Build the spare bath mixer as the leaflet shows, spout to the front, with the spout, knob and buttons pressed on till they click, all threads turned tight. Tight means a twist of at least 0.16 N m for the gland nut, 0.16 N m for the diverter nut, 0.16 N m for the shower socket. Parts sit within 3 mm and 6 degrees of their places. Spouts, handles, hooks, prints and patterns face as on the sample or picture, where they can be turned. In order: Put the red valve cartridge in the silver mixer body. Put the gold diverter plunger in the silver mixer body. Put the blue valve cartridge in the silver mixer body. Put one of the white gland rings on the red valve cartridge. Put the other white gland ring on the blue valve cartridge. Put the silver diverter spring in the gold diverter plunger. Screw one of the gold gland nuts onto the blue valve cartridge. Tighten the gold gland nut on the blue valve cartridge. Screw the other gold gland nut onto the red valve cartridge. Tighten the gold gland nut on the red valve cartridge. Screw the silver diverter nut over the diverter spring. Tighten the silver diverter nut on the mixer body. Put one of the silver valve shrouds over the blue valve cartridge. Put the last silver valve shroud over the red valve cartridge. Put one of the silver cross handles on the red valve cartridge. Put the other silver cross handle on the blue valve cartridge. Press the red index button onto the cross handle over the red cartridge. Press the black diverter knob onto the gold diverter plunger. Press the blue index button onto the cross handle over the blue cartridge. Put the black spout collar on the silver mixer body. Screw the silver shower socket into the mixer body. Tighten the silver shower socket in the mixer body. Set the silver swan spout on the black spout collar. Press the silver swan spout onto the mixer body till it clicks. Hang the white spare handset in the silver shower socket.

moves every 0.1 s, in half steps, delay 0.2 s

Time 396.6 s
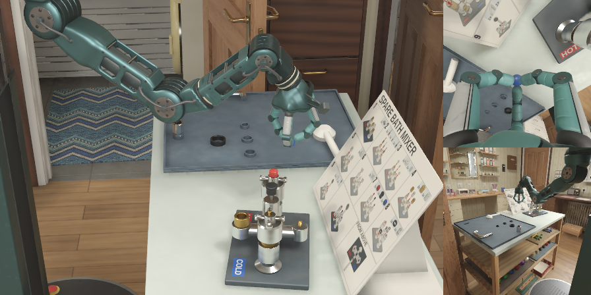C528 R540698625499600500402499478013t500485636i513507637m487507636e470674638

R486476388498512500500
R485476390500512500500
R483478390500510500500
R481482391500510500500
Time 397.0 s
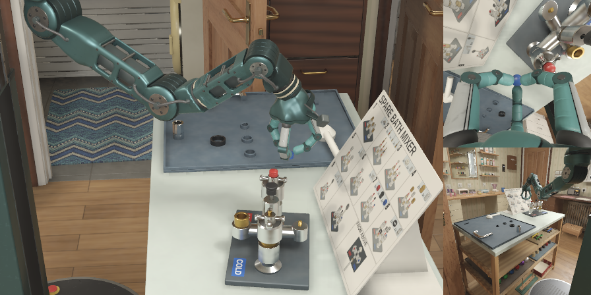C528 R537692601499600500401499487013t500485636i513507636m487507636e469665625

R477482391500512500500
R471486391500514500500m506495495
R465492393498514498500m506495495
R463498407498512498500i493495494m506495495
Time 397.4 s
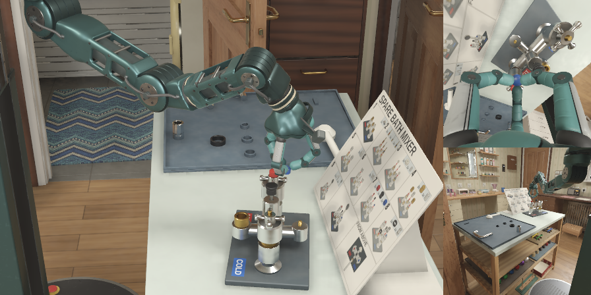C528 R532688577498600501400498495013t500485636i513507636m487507636e466652612

R468502427498512498500i493495494m506495495
R478508453498512498500i493495494m506495495
R489516478498508498500i493495495m506495495
R498516494i493495495m506495495
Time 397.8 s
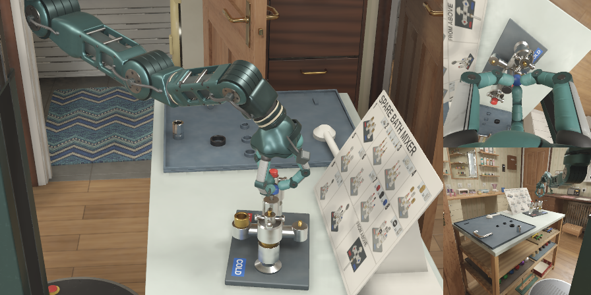C528 R525688558499600501400499505013t500485636i513507636m487507636e461644604

R500512498i493495495m506495495
Ri493495494m506495495
Ri493495494m506495495
Ri493495494m506495495
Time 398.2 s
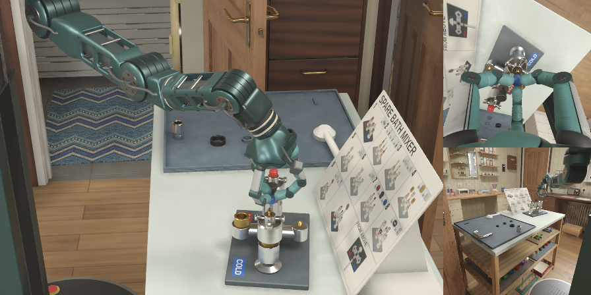C528 R524691557500600500400500507013t500485636i513507636m487507636e461646604

Ri494494495m506495495
Ri494494495m506494495
R500506500i494494495m506494495
R500516500i494494495m506494495
R500520500i494494495m506494495
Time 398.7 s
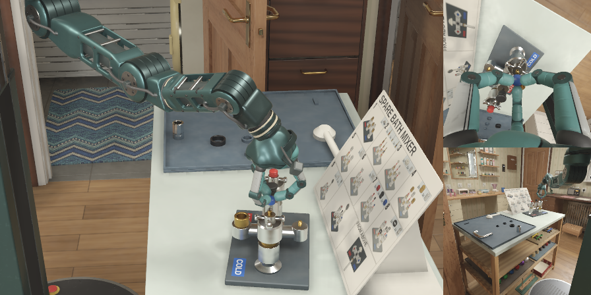C528 R524692557500600500400500507013t500485636i513507636m487507636e461646604

R500518500i494494495m506494495
R500514500i494494495m506494495
R500514500i494494495m506494495
R500510500i494494495m506494495
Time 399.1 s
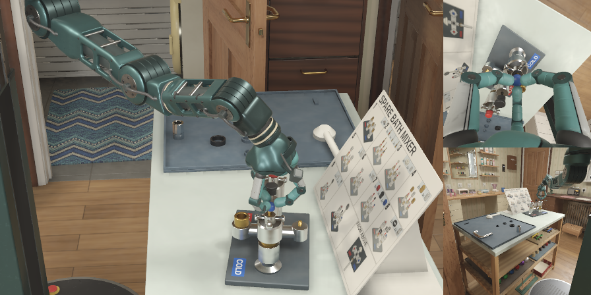C528 R524696557500600500400500507013t500485636i513507636m487507636e460648604

Ri494494495m506494495
Ri494494495m506494495
Ri494494495m506494495
Ri494494495m506494495
R500500502500502500500t500509494i488491490m511491490
Rt500515490i482487483m518487484
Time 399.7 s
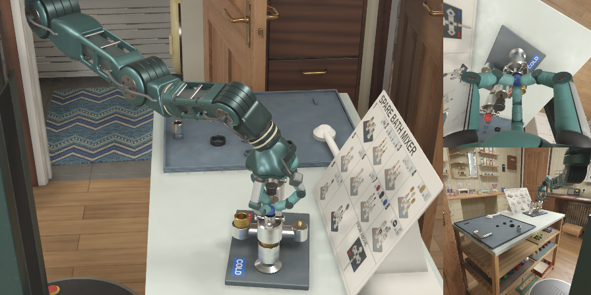C528 R524697557500600500400500507013t500485636i513507636m487507636e460648604

R500506500t500517488i479486480m521486480
R500516500t500517487i479486479m521486480
R500524500i479486479m521486479
R500536502i479486480m521486480
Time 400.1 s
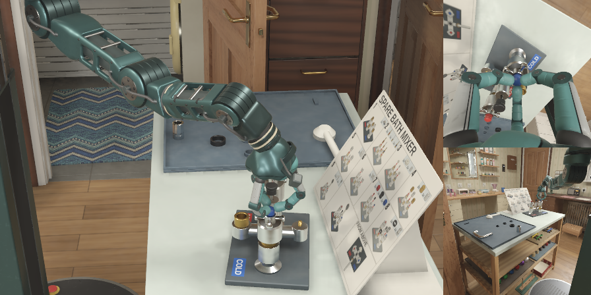C528 R524698557500600500400500508013t500485637i513508636m487507636e460649605

R500542502i479486480m521486480
R498546502
R500548502
R500550502
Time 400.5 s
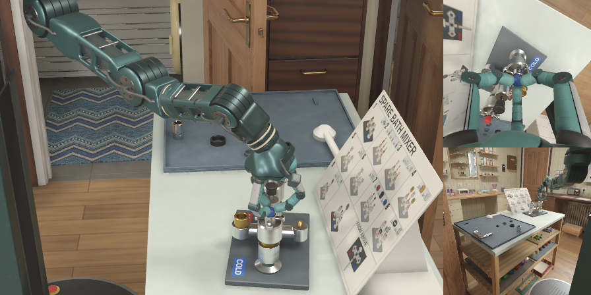C528 R524698557502600498400502508013t500485636i513508636m487508635e460649605

hold
hold
R500532502
R500516502
R500506502
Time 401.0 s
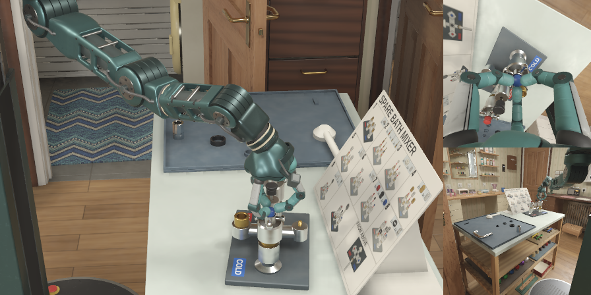C528 R524698557503600498400503508014t500485635i513508635m487508635e460650605

R500498502
R498496502
R498494502
hold
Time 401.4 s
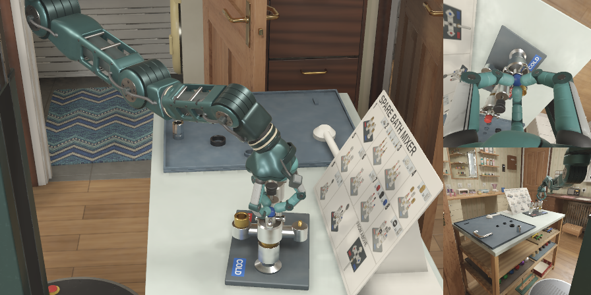C528 R524698557500600500400500508013t500485636i513508636m487507636e460650605

hold
R500498500t500513490i482490485m517490485
R500500502500502500500t500505497i493496496m507496496
R500500502500500500500t500499500i501500500m499500500
